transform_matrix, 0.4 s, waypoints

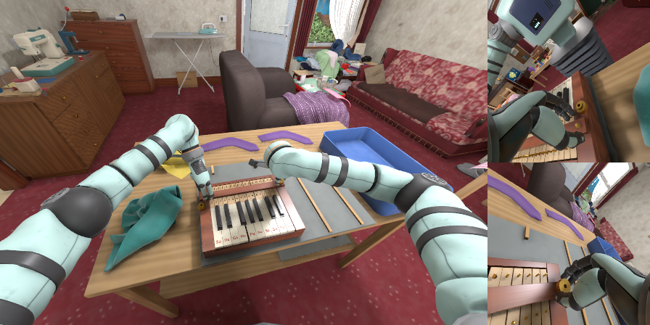R 534 -242 91, 0 0 -100, 72 -69 0, 21, tips 13 23 104, 21 56 106, 5 57 106. L 527 21 90, -1 0 -100, 89 46 -1, 30, tips 13 -18 105, 20 -60 106, 5 -61 105. Base. Head -12 33. Camera 174 -20 547, 70 -17 -69, -20 -98 4
right matrix: 0.689 0.725 -0.001 0.534 0.725 -0.689 -0.002 -0.242 -0.002 0.000 -1.000 0.091; gripper: 0.021; thumb: 0.013 0.023 0.104; index: 0.021 0.056 0.106; middle: 0.005 0.057 0.106
left matrix: -0.458 0.889 -0.008 0.527 0.889 0.458 -0.001 0.021 0.003 -0.007 -1.000 0.090; gripper: 0.030; thumb: 0.013 -0.018 0.105; index: 0.020 -0.060 0.106; middle: 0.005 -0.061 0.105
base: 0.000 0.000 0.000
head: -0.209 0.584

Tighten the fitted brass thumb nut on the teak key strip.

right matrix: 0.147 0.989 -0.004 0.533 0.989 -0.147 -0.004 -0.242 -0.004 -0.004 -1.000 0.090; gripper: 0.031; thumb: 0.013 0.018 0.104; index: 0.020 0.062 0.105; middle: 0.005 0.062 0.105
left matrix: -0.874 0.487 0.000 0.527 0.487 0.874 0.000 0.023 0.000 0.000 -1.000 0.090; gripper: 0.031; index: 0.020 -0.061 0.106
head: -0.207 0.584
